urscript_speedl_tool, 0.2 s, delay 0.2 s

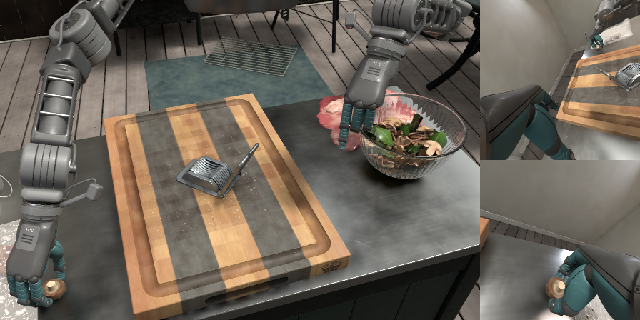R -330 702 455, 0 100 0, -26 0 -97, 32, tips 15 20 124, 21 69 125, 4 66 125, -12 61 122. L 211 520 680, 0 100 0, 48 0 88, 66, tips 15 9 124, 16 -102 125, 6 -44 74, -10 -40 66. Base. Camera 723, 0 66 75, 100 0 0

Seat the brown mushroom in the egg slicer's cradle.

speedl(in_tool([0.014, -0.030, -0.058, 0.00, 0.00, 0.00]), a=5) # right
rq_move(209) # right
set_thumb([0.000, 0.000, 0.000]) # right
set_index([0.000, 0.000, 0.000]) # right
set_middle([0.000, 0.000, 0.000]) # right
set_ring([0.000, 0.000, 0.000]) # right
speedl(in_tool([0.000, 0.000, 0.000, 0.00, 0.00, 0.00]), a=5) # left
rq_move(80) # left
set_thumb([0.000, 0.000, 0.000]) # left
set_index([0.000, 0.000, 0.000]) # left
set_middle([0.000, 0.000, 0.000]) # left
set_ring([0.000, 0.000, 0.000]) # left
set_base([0.000, 0.000, 0.00])
